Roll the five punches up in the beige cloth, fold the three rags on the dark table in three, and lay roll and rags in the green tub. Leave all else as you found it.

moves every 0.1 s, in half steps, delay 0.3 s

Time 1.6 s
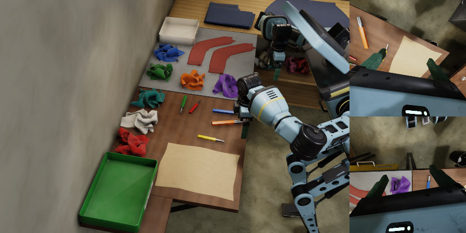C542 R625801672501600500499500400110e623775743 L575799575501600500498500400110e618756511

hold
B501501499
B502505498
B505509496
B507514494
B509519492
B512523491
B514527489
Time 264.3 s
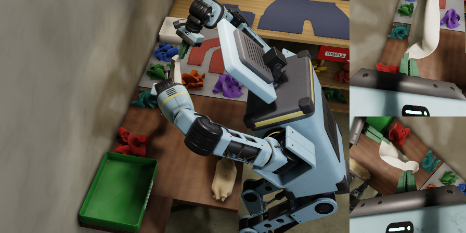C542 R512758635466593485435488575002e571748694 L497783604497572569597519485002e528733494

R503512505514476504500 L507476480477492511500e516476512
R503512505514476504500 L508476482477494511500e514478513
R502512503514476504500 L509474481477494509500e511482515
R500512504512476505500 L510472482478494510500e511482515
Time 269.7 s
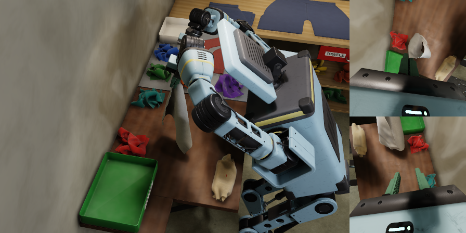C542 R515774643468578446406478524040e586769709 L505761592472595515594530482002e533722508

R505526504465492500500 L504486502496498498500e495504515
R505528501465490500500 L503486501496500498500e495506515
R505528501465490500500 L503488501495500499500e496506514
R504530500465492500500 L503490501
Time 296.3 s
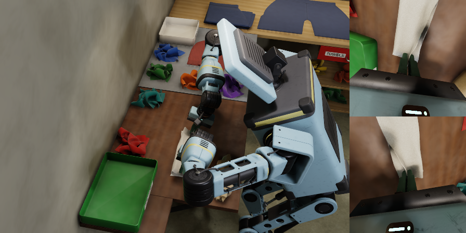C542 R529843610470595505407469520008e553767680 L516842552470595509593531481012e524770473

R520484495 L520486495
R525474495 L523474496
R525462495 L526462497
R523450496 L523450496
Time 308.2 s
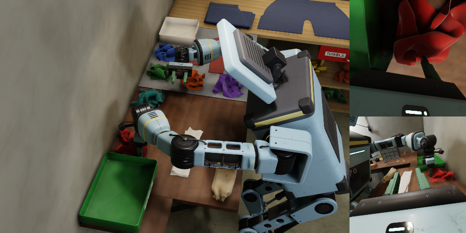C542 R512799644492500400400500508042e592789711 L474844583500600500520500598076e514777518

L500500500500500500460
L500500500500500500460
L500500500500500500460
L500500500500500500490
L500500500500500500490
L500500500500500500490
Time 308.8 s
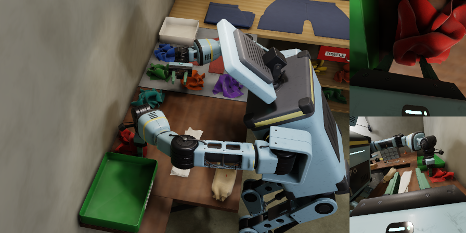C542 R512799644492500400400500508042e592789711 L474844583500600500520500598060e515777518

L500500500500500500490
L500500500500500500490
L500500500500500500490
L500500500500500500490
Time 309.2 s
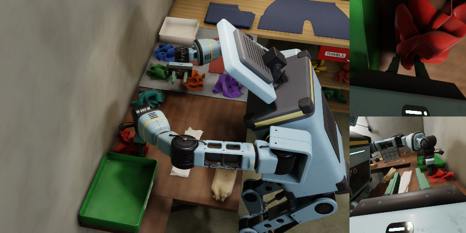C542 R512799644492500400400500508042e592789711 L474844583500600500520500598036e515777518

L500500500500500500490
L500500500500500500492
L500500500500500500493
hold
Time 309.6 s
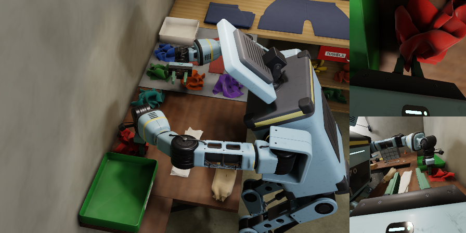C542 R512799644492500400400500508042e592789711 L474844583500600500520500598016e515777518

L500502500
hold
hold
hold
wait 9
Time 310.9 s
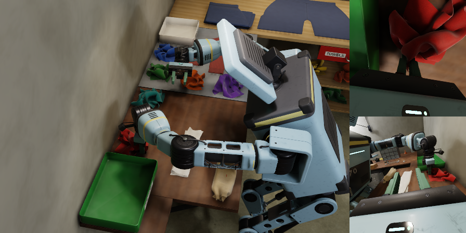C542 R512799644492500400400500508042e592789711 L474844583500600500520500598009e515777518

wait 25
L501482502
L502460503501500502500
L503438505500500504495
L504424507501500506500
L507416508501500506500
L510418506500500504500
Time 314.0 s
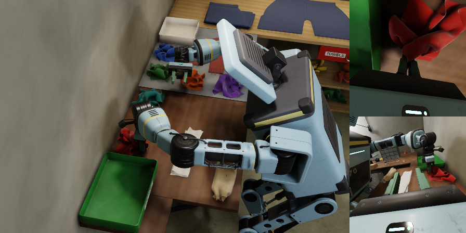C542 R512799644492500400400500508042e592789711 L474839584499600501520499598006e514775517

L513418506500500504500e504450495
L514418508501500506500e509446495
L516418507501500506500e508452498
L517420506500500504500
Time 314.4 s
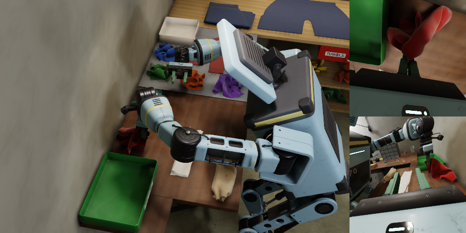C542 R512799644492500400400500508042e592789711 L476821585494600501520500598004e515766516

L518420508500500504500
L519418509503500505500
L521420508503500505500
L522420506500500504500
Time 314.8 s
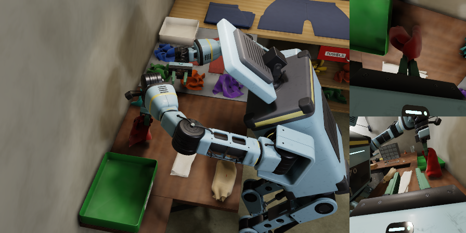C542 R512799644492500400400500508042e592789711 L480804586490599502520500598004e517756515

L524420505500500504500
L525420506501500506500
L524422505501500506500
L524422505501500506500
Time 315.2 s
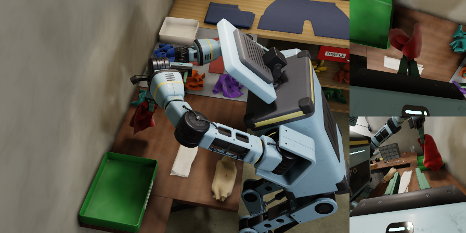C542 R512799644492500400400500508042e592789711 L484786588486599503520500598004e519747515

L524422505500500504500
L525420506501500506500
L524422505501500506500
L523422503501500506500
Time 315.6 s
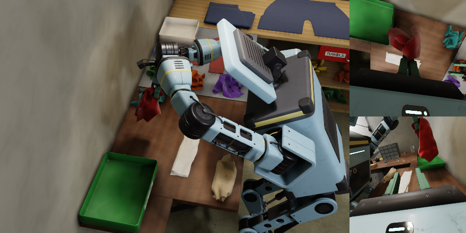C542 R512799644492500400400500508042e592789711 L490769589482598504520500598004e523738516

L520430502500500504500
L514442501500500504500
L510456501500500504500
L507468500
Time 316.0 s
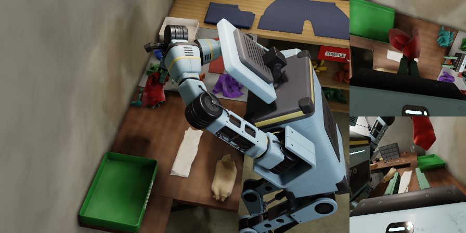C542 R512799644492500400400500508042e592789711 L495752590477597505521500598004e528730519

L504484500501500502500
hold
hold
hold
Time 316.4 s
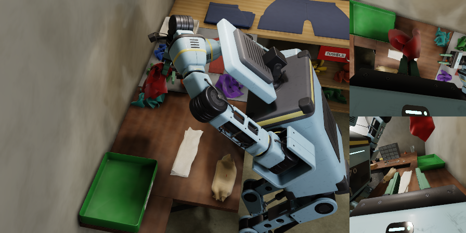C542 R512799644492500400400500508042e592789711 L497744590475597505521500598004e532725521

hold
hold
hold
hold
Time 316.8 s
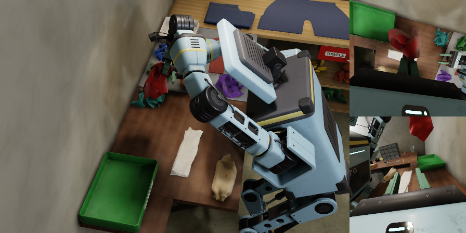C542 R512799644492500400400500508042e592789711 L497744590475597505521500598004e532725521

hold
hold
hold
hold
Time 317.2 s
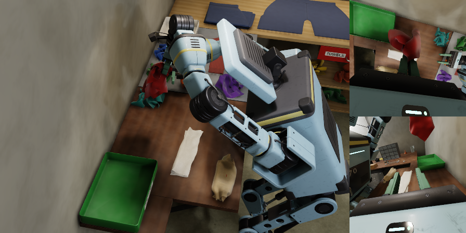C542 R512799644492500400400500508042e592789711 L497744590475597505521500598004e532725521

hold
hold
hold
hold
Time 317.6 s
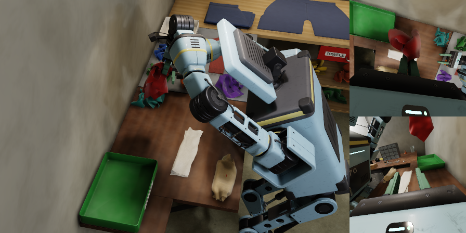C542 R512799644492500400400500508042e592789711 L497744590475597505521500598004e532725521

hold
hold
hold
hold
hold
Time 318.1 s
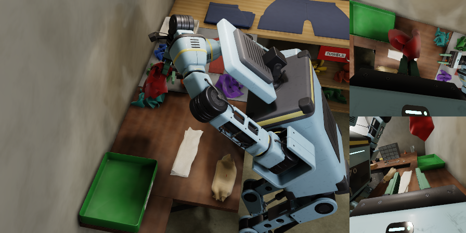C542 R512799644492500400400500508042e592789711 L497744590475597505521500598004e532725521

R501494497497500499500 L499498498500506500500
R500488496494500501500 L499496498500514500500
R499484491492502502500 L498494497500522500500
R500480488489502502500 L500492496500528500500
R502478487489504502500 L499492494500532500500
